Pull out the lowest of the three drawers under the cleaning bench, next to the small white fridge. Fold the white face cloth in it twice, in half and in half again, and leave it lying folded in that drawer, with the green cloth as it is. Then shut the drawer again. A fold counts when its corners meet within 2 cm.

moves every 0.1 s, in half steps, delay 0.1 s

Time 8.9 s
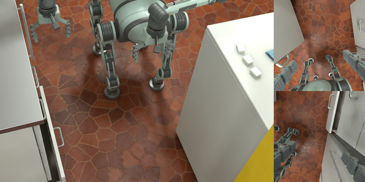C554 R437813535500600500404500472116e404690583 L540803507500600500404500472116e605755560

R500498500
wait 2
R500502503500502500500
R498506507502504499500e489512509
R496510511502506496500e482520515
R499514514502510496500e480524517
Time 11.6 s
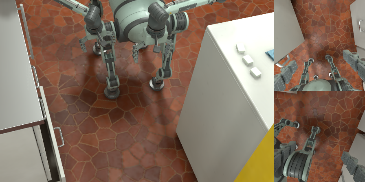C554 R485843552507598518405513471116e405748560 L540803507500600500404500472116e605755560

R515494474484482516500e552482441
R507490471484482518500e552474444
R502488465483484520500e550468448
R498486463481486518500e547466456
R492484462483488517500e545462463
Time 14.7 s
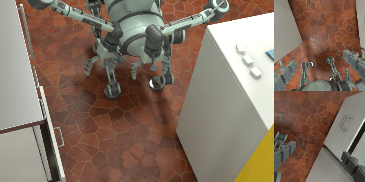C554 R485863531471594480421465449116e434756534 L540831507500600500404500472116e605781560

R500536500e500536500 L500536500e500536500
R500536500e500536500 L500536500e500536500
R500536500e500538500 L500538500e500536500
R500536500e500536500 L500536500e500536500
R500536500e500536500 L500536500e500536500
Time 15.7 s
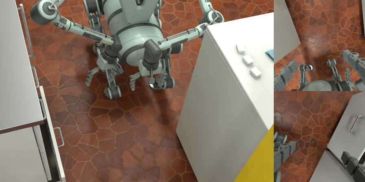C554 R485882531471594480421465450116e433776534 L540851507500600500404500472116e605801560

R500536500e500536500 L500536500e500536500
R500534500e500534500 L500534500e500534500
R500534500e500534500 L500534500e500534500
R500534500e500534500 L500534500e500534500
R500532500e500534500 L500532500e500534500
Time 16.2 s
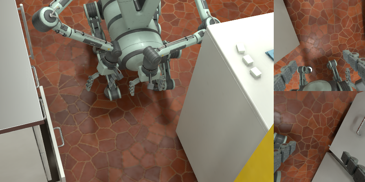C554 R485892531471594480421465449116e434786534 L540861507500600500404500472116e605811560

R500530500e498532501 L500530500e500532500
R500526500e498528501 L500526500e500528497
R500518500e497522503 L500518500e500524497
R500508500e494512502
hold
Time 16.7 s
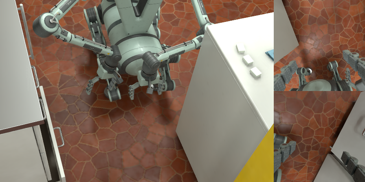C554 R486899531471594480421465449116e433794534 L540868507500600500404500472116e605819560

L500502500
hold
hold
R491504486495500504460e494512502 L504496515497500500500
R481506471491500508460e488524505 L508490532496500498500
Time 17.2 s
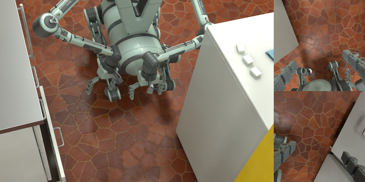C554 R485899531471594480421465450116e433794534 L540868507500600500404500472116e605820560

R471508456486500511460e483534511 L515484553493500498500
R465508446483500514500e482542512 L523476569489500496500e560488523
R462510441480500514460e488538510 L534472578487500497500e571472527
R462512441479500515460e491534508 L541470581489500496500e573460528
R463510440479500515460e495530507 L548468580488500495500e570456531
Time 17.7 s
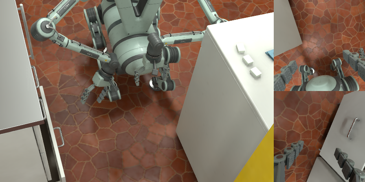C554 R476901517460585467426448456078e429803537 L546861525502599489404499472116e619818565

R462510441479500515464 L554468578488500495500e567464538
R462508441479498515500 L562466568489500496500e569470546
R464508441480498514500 L568464563489500496500e569450552
R464508441480500514500e504526502 L573464557491500495500e570448559
R463508442480500517500e499532506 L576462551491500495500
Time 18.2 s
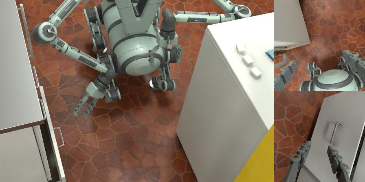C554 R466904500449571451435431468041e430808537 L562852544506597476404499473116e639806577

R461510444480500517500e508528501 L574464543491500495500
R467508444480498514500e516518494 L568470535492500496500
R473508455485498510500 L553478524495500497500
R482504468489498506500 L537484513496498498500
R490504485495500504500e500510503 L518492506
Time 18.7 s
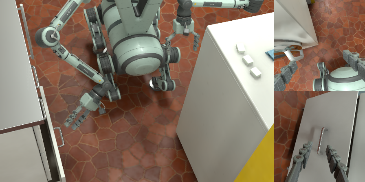C554 R457906486441555441445419480039e432814537 L580844554509594467404499473116e654800597

Re498510504
hold
hold
R490510490
R478518479
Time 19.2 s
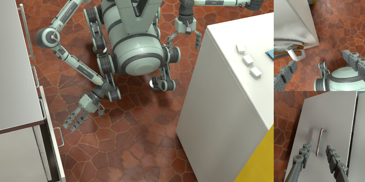C554 R456907485440553440446418481039e432816537 L581843554509594467404500472116e656799599

R470526473
R467528470500500500460
R470526473
R478520479
R488510489
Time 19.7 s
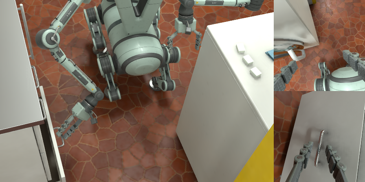C554 R448914478440553440446418481032e432819538 L581843554509594467404500472116e656799599

R496502495
hold
R503500500
R518500506e512500493
R539500512e525506487
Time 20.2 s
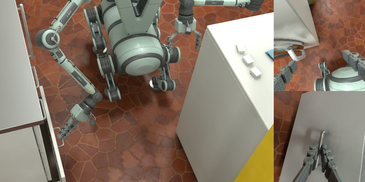C554 R447915477440553440446418481009e432819538 L581843554509594467404500472116e656799599

R569500524e536510483
R590500530e549518480
R605500536e560522479
R610500536e567526481
R610500536e574528483
